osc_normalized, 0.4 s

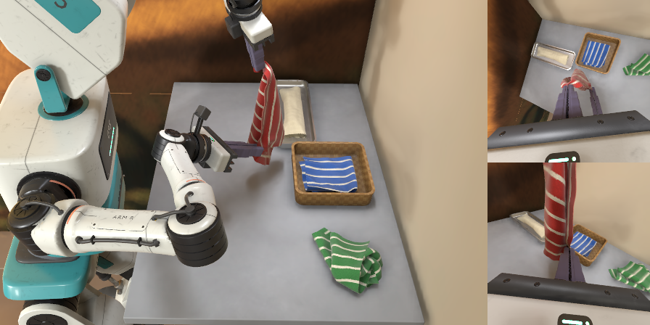R 480 46 151, 79 40 -46, 47 -88 3, 2. L 488 107 361, 20 31 -93, 36 -91 -22, 2. Base. Camera 357 -829 938, 8 72 -68, 99 -10 0

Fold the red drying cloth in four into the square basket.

[-0.073, -0.104, 0.040, -0.131, 0.062, 0.092, 0.99, -0.064, 0.042, -0.008, -0.014, 0.066, -0.248, 0.96, 0.000, 0.000, 0.000]
